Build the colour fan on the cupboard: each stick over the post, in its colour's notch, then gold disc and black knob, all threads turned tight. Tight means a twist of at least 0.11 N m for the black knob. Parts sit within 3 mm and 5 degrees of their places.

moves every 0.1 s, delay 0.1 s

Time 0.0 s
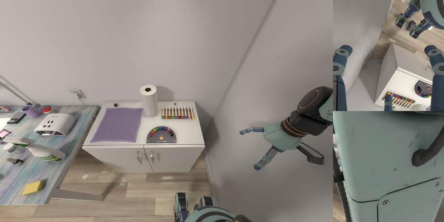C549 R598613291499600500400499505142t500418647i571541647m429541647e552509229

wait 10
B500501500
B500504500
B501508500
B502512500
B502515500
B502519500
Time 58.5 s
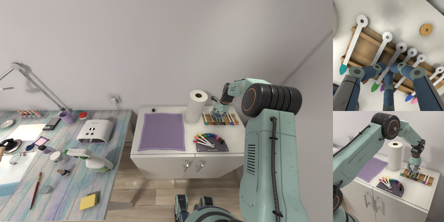C549 R597668375500600500600500507010t500486647i510507646m489507647e577559303

R503481476499456500500
R502490472499452500500
R500498471499450500500
R498501472500450499500i500497500
R496501474500450500500
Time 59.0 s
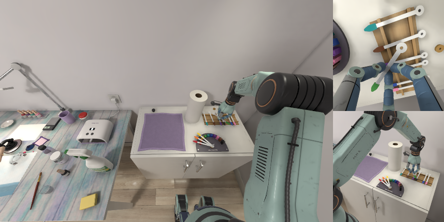C549 R598659363500600500566500575010t500486647i510507646m489507647e576546295

R493500476499451500500
R491501477499451499500
R488501479499451499500
R486501479499450500500
R484500480499451500500
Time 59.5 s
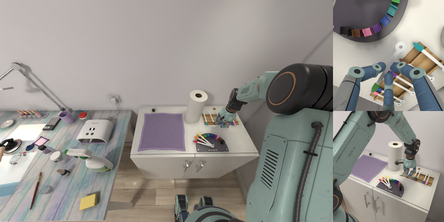C549 R594660350500600500478500598010t500485647i510506647m489507647e574538289

R482500482499451500500
R480501483499451500500
R479501483500451500500
R476501482500450500500
R473500484499451500500
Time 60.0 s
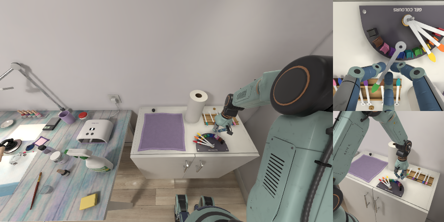C549 R584660339500600500408500540010t500485647i510506647m489507647e569532283

R470501486499453500500
R468501487500457500500
R474501490500471500500
R482500494500485500500
R491500497
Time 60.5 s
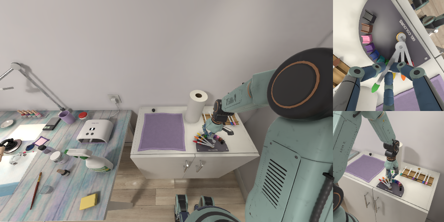C549 R569660332500600500407500463010t500485647i510506647m489507647e562528279

hold
hold
hold
R504502497500502500500
R509503494500503500500
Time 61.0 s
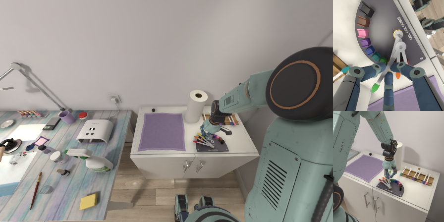C549 R567660331500600500409500459010t500485647i510506647m489507647e561527279

R508503494
R505503496
R502504499
R501504500
R500503500
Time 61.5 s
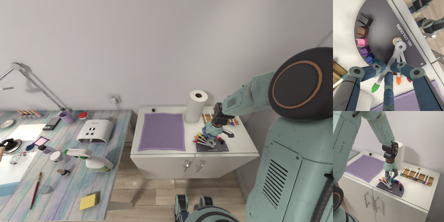C549 R570662329500600500408500461010t500485647i510506647m489507647e563528279

R500502500i498498498m500498499
hold
R499501500
hold
R500501499
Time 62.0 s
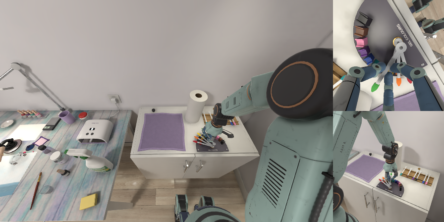C549 R569663329500600500408500461010t500485647i510506646m488507646e563528280

R501501500
R501501501
R501502501
R500502500
hold
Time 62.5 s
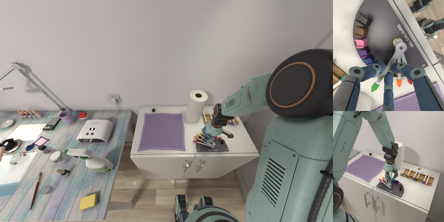C549 R570664329500600500408500461010t500485647i510506646m488507646e563529280

hold
hold
R500504500i500498499
R499508500500499500500
R499509500
R500507500500499500500
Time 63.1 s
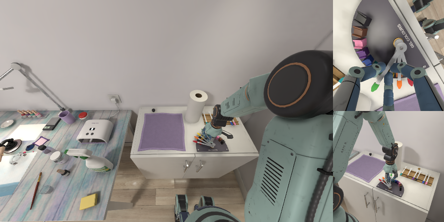C549 R569666329500600500408500460010t500485647i510506646m488507646e563530282

R500503500
hold
hold
Rt500502499i500499500m500499500
Rt500501500i499500500m501500500
Rt500498500i502501500m498501500
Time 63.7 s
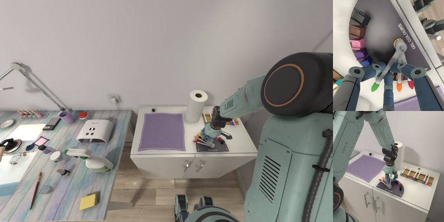C549 R569668329500600500409500459011t500485647i510506646m488507646e563531283

Rt500497500
hold
Rt500499500
R500496500i502501500
R500487500
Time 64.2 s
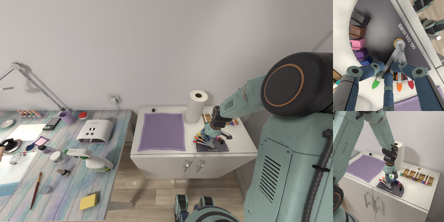C549 R569668329500600500409500459015t500482647i512507646m487508646e563531283

R505482509499503501500m499500500
R514482524498508504500t500501499
R520488539498515508500
R522496551497521511500i501500501
R516502558498522511500
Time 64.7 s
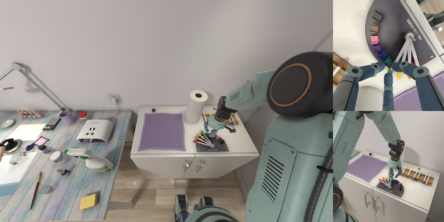C549 R574660339494600498404494471016t500483646i513508646m486508646e567531283

R506504560499518510500
R500507556500512507500
R499513550
R499516536
R499515524
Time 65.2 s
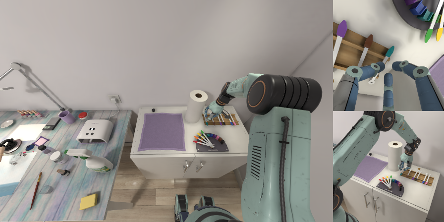C549 R577663369479598499402479499017t500483646i515508647m486508646e573552300

R500510512
R500504504
R500501501
hold
hold
